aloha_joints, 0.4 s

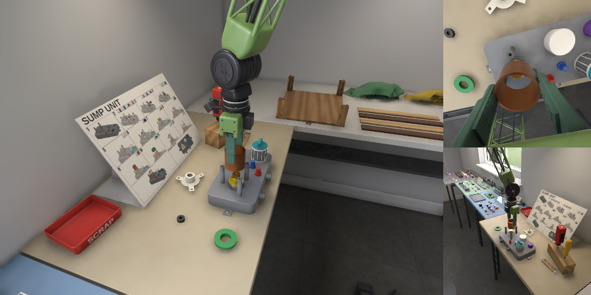R joints -1 40 118 0 22 -21, 756 14 146, 0 0 -100, 37 -93 0, 57. Torso joints 761. Camera 387 480 546, 56 -63 -53, -75 -66 -2
[-0.019, 0.704, 2.058, 0.003, 0.376, -0.359, 0.55, 0.761]

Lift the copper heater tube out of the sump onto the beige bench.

[0.016, 0.762, 1.875, 0.002, 0.503, -0.393, 0.46, 0.761]
